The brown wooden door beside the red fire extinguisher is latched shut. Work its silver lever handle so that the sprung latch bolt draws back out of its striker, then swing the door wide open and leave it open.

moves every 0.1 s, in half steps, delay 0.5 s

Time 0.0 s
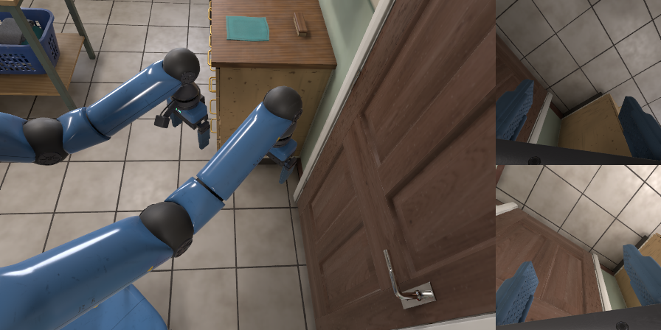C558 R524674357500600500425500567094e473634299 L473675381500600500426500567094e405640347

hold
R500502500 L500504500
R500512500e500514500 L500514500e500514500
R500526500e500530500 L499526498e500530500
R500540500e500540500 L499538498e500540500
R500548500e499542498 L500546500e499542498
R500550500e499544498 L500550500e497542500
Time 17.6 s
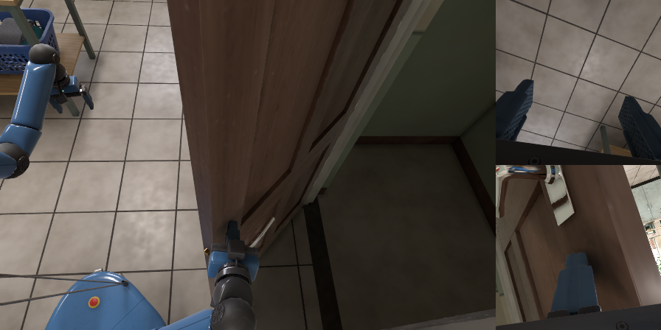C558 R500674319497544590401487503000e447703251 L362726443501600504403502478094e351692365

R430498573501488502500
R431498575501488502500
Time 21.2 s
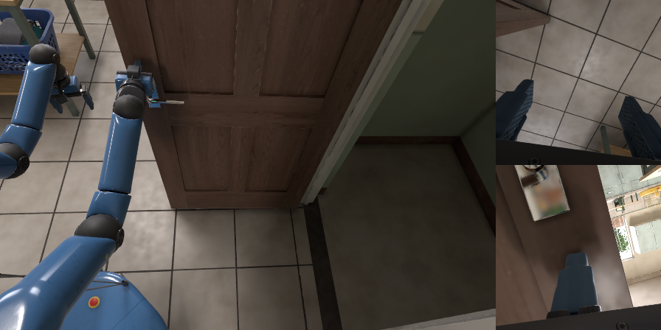C558 R428673444489523597401489491000e429678310 L362726443501600504403502478094e351692365

R507490417500500500540
R507492420500500500534
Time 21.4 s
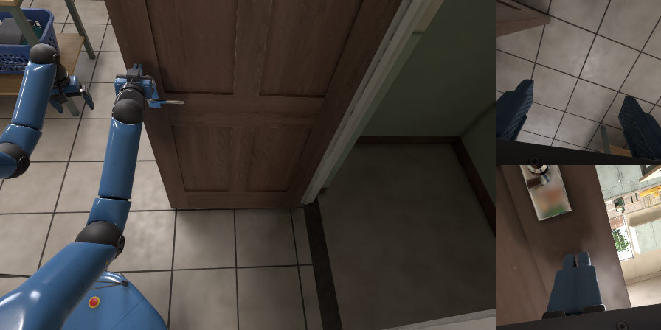C558 R428672439489523597401489491010e429681307 L362726443501600504403502478094e351692365

R505494436
R503494455
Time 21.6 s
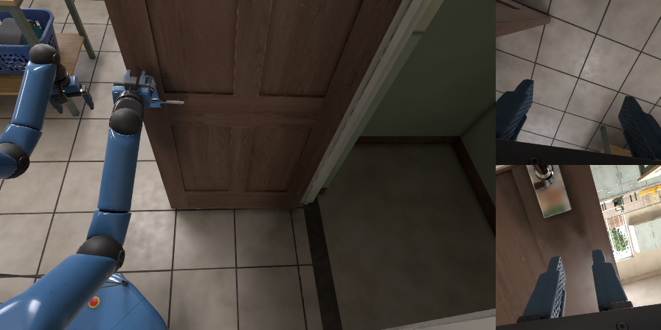C558 R429671430489522597401488491039e429686301 L362726443501600504403502478094e351692365

R502496476
hold
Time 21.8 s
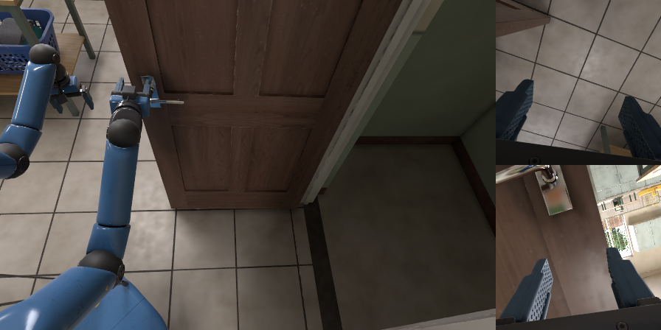C558 R430670421489522597401489491068e429691294 L362726443501600504403502478094e351692365

hold
hold
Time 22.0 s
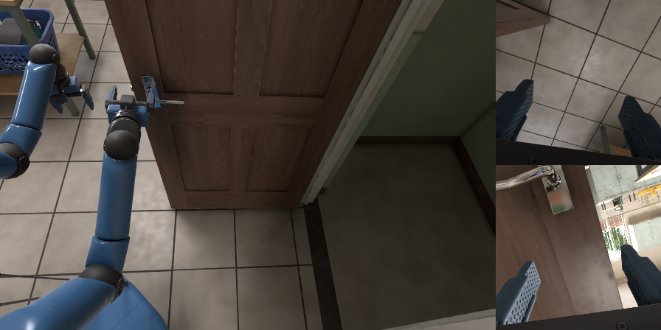C558 R430669412489522597401489491094e429695288 L362726443501600504403502478094e351692365

hold
hold
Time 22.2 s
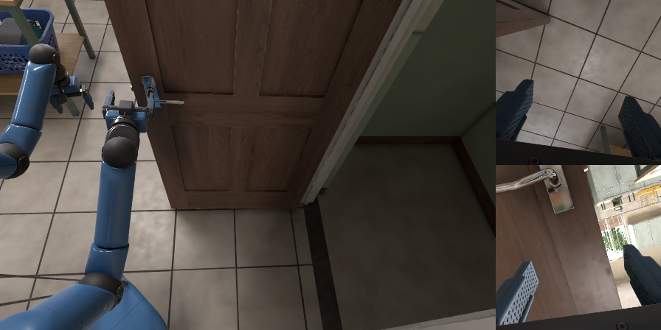C558 R431669408489522597401489491094e429697284 L362726443501600504403502478094e351692365

hold
hold
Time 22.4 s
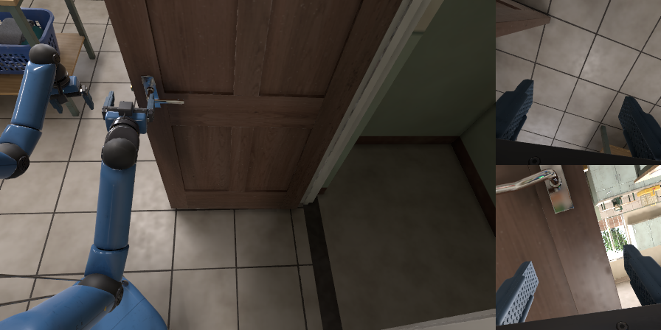C558 R431669408489522597401489491094e429697283 L362726443501600504403502478094e351692365

hold
hold
hold
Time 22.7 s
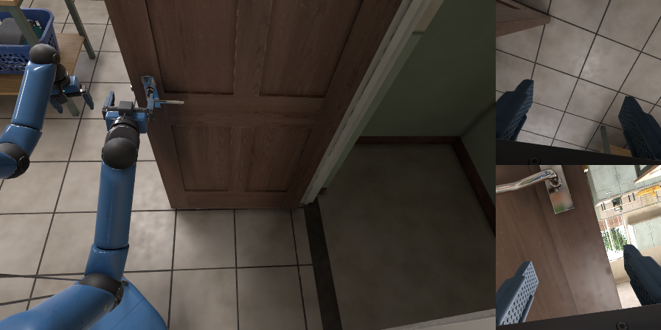C558 R431669408489522597401489491094e429697284 L362726443501600504403502478094e351692365

hold
hold
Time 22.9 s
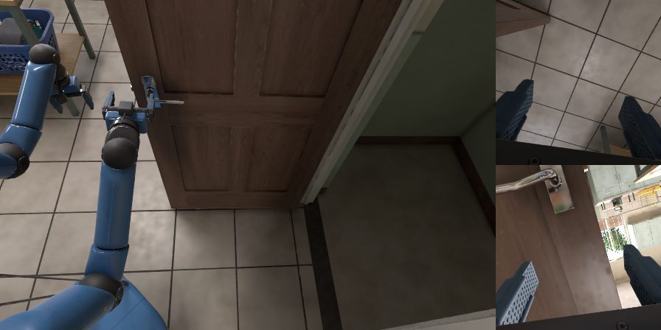C558 R431669408489522597401489491094e429697284 L362726443501600504403502478094e351692365

hold
hold
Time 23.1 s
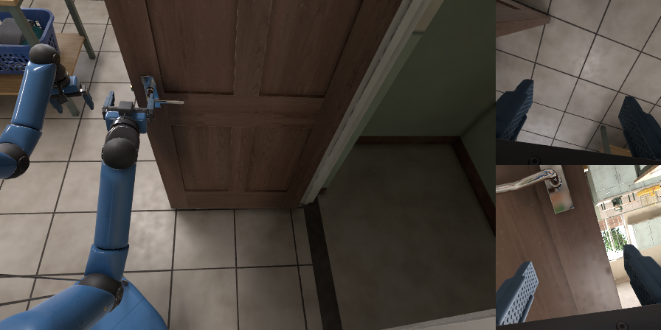C558 R431669408489522597401489491094e429697284 L362726443501600504403502478094e351692365

hold
hold
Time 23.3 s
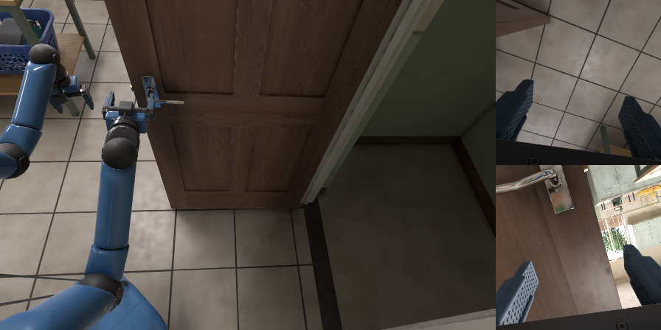C558 R431669408489522597401489491094e429697284 L362726443501600504403502478094e351692365

hold
hold
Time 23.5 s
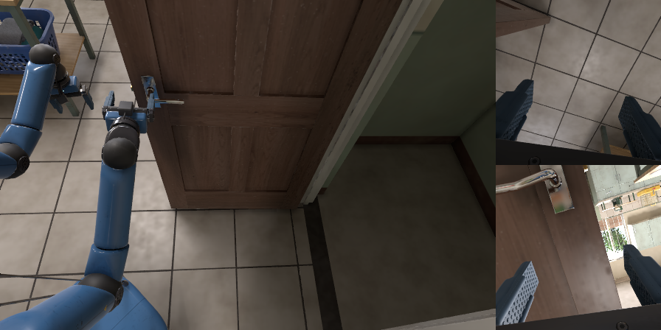C558 R431669408489522597401489491094e429697284 L362726443501600504403502478094e351692365

done
